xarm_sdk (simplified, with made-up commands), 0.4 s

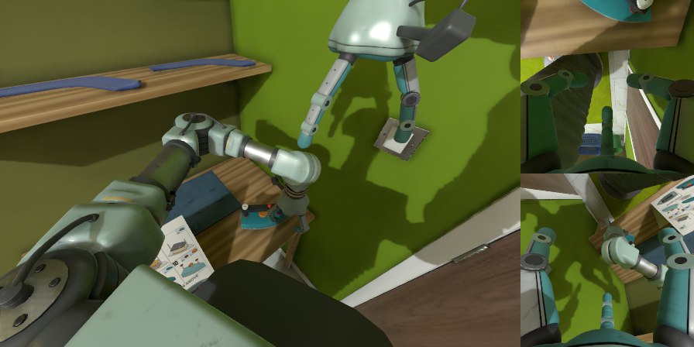R 383 24 587, 0 0 -100, 0 100 0, 142, tips 0 -82 147, 71 41 147, -71 41 147. L 419 78 201, 0 0 -100, 100 -2 0, 59, tips 0 38 139, 33 -19 140, -33 -19 139. Base. Camera 100 35 719, 65 30 -70, 42 -91 0
right.set_servo_cartesian([382.5, 24.1, 586.5, -180.0, -0.1, 179.9])
right.set_gripper_position(850)
right.move_thumb(0.0, -81.8, 146.7)
right.move_index(70.7, 40.8, 146.7)
right.move_middle(-70.7, 40.8, 146.7)
left.set_servo_cartesian([419.2, 77.8, 201.4, 179.7, 0.0, 88.6])
left.set_gripper_position(356)
left.move_thumb(0.0, 37.7, 139.5)
left.move_index(32.9, -18.7, 139.5)
left.move_middle(-32.6, -18.9, 139.2)
base.move(0.0, 0.0, 0.0)

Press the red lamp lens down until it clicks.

right.set_servo_cartesian([382.4, 24.6, 586.6, -180.0, -0.1, 179.9])
left.set_servo_cartesian([416.6, 74.9, 202.7, 179.9, 0.1, 88.6])
left.set_gripper_position(358)
left.move_thumb(0.0, 37.8, 139.4)
left.move_index(32.8, -19.0, 139.6)
left.move_middle(-32.9, -19.0, 139.3)
base.move(0.0, 0.1, 0.0)
